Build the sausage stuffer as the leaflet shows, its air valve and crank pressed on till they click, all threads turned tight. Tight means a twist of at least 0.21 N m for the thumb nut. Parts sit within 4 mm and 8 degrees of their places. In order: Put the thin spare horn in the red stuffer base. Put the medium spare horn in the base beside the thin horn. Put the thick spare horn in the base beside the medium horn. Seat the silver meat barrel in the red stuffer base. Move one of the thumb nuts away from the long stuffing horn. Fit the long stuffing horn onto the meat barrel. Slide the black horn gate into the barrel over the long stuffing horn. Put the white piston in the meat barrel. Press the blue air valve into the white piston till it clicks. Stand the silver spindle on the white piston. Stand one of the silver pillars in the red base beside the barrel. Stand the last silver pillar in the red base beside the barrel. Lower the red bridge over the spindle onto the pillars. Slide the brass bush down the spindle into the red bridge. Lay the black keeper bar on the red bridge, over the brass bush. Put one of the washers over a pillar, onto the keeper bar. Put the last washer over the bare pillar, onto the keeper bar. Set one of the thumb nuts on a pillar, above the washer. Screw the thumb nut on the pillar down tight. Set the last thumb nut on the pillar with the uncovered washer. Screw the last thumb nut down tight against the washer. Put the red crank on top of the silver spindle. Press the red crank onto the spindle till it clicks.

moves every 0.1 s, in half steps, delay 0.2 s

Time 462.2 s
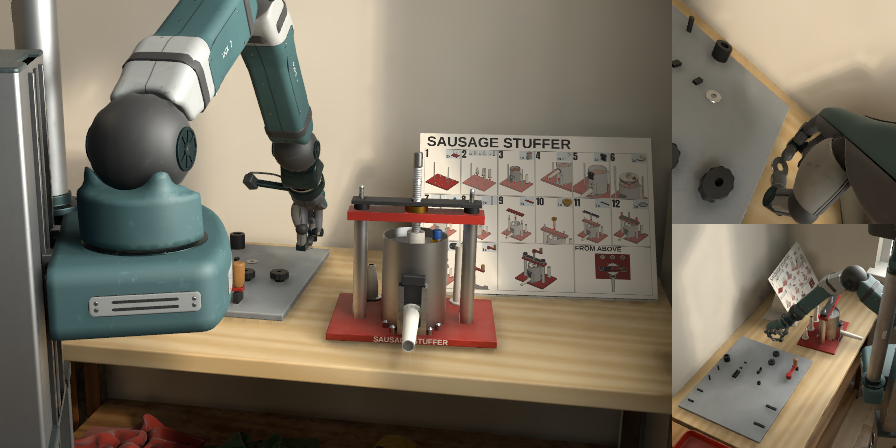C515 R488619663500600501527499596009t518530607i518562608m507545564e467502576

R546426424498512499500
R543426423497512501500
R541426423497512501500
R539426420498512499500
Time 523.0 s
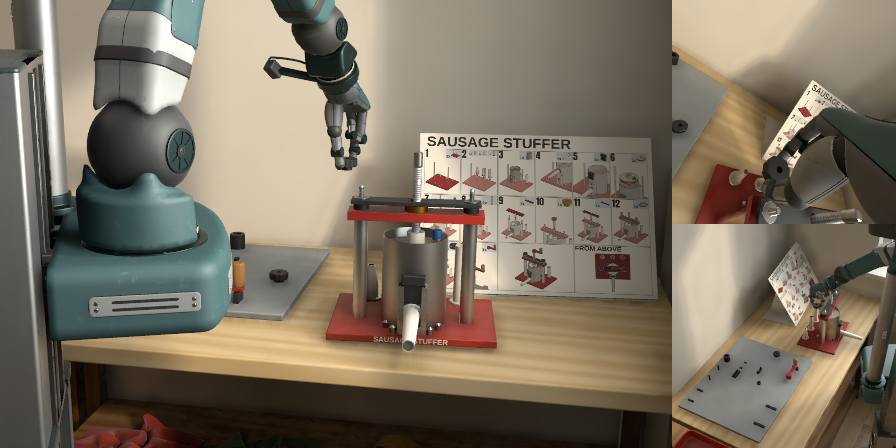C515 R505569617500600501549499587014t516526624i515567625m506545563e459465527

R508534494
hold
hold
hold
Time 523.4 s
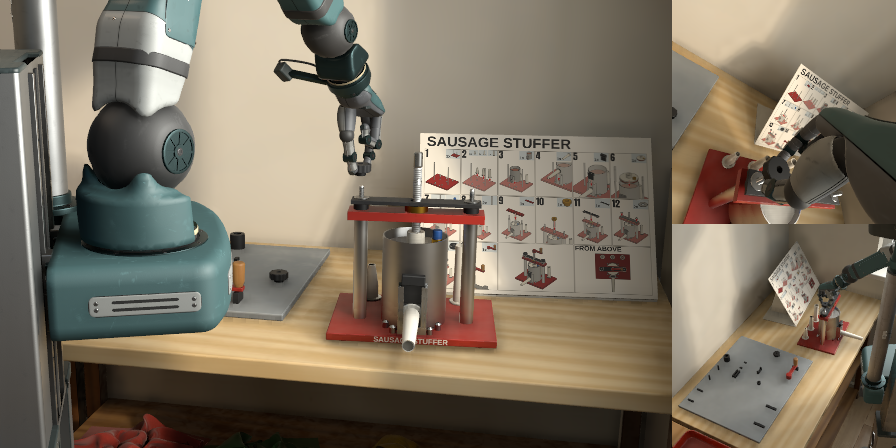C515 R509571611500600500553500585014t516526624i515567625m506545563e460465525

R504512499500502500500
R504522499
R503526499
R500522500
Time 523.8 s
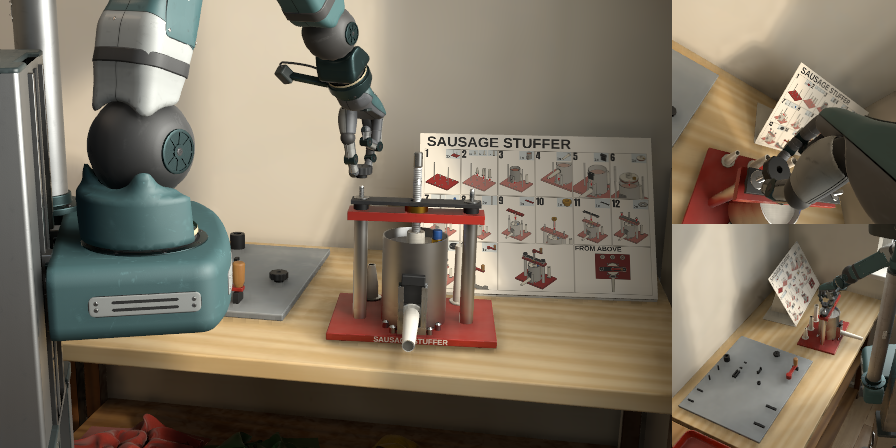C515 R510572610500600500554500584014t516526624i515567625m506545563e460465526

R500520500
R500518500
R501512498t500515496
hold
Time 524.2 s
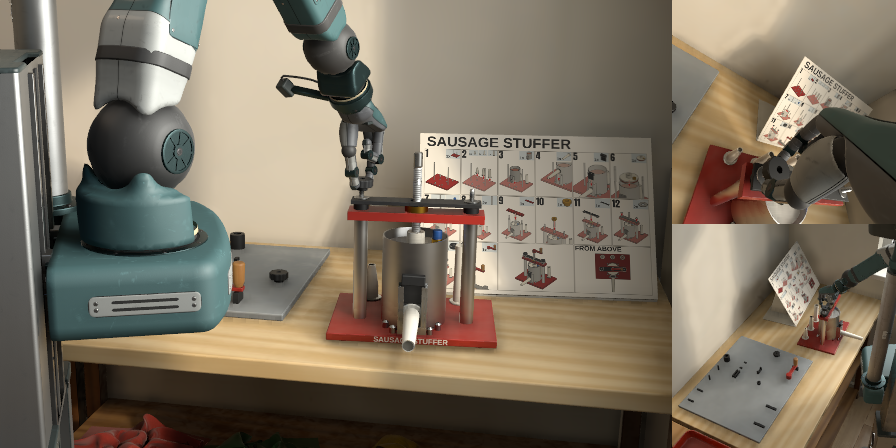C515 R510577610500600500554500584014t516526624i515567625m506545563e462466529

hold
Rt499508498i501492498
Rt500499500i500499500
Rt500498500i500502500
Rt500496500i500504500
Rt500490500i500510500m500499503
R500500500i500511500m500499506
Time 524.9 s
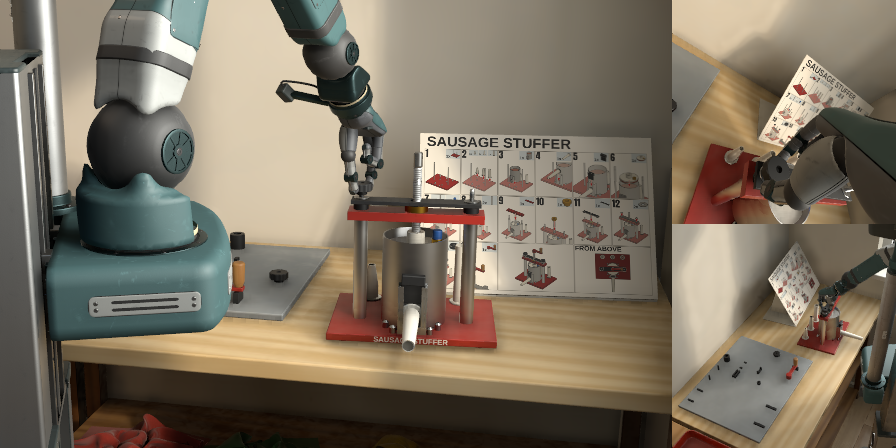C515 R510578610500600500554500584016t516525624i515568625m506545563e462466529

Rt499494500i500507500
Ri500502500m500500506
Rm500500506
hold
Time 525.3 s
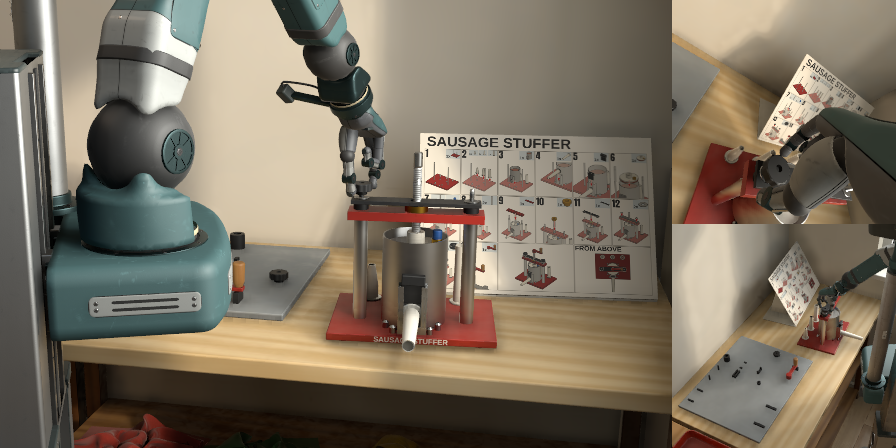C515 R510579610500600500554500584030t516516624i515579625m506544568e462466529

R500500500m500500503
hold
hold
R490500491508500494500
R483500482516500490500
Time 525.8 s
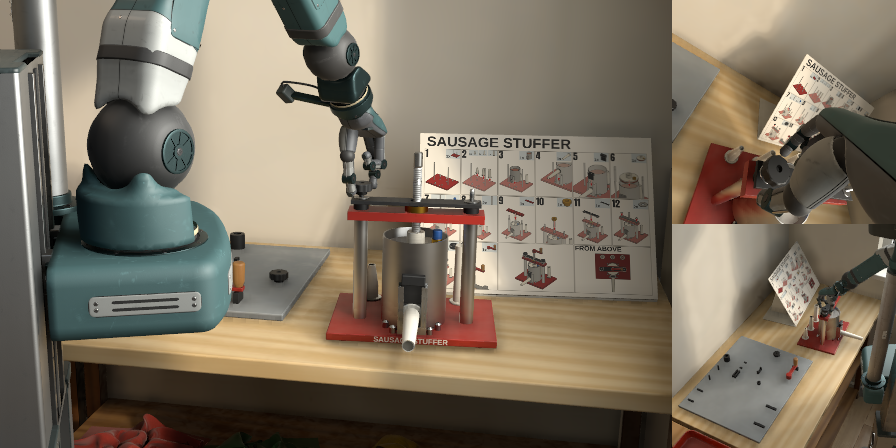C515 R510579610500600500554500584031t515515624i515578625m506543574e462466529

R489500476
R501500475505504497500
R510502474500506500500
R508502467500506500500i499495500
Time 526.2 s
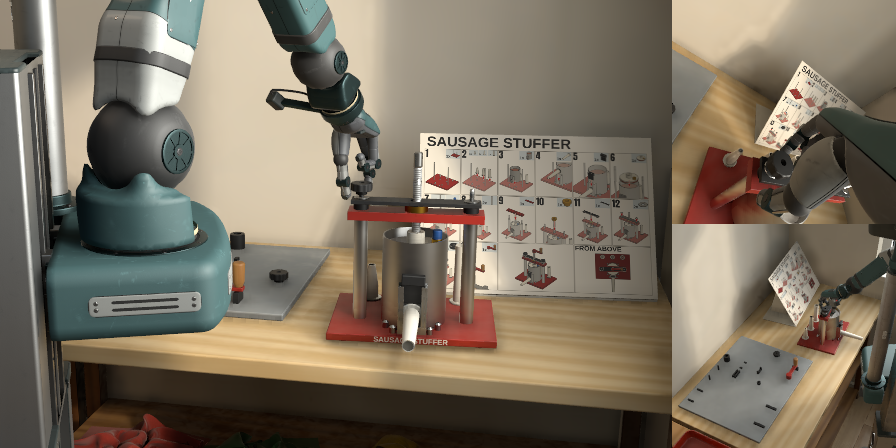C515 R508578608505600507554492584031t515515624i515580625m506543574e460465526

R498500466
R486500471i500492500
R476502484500498500500i501491500
R468500496500494500500i502490500
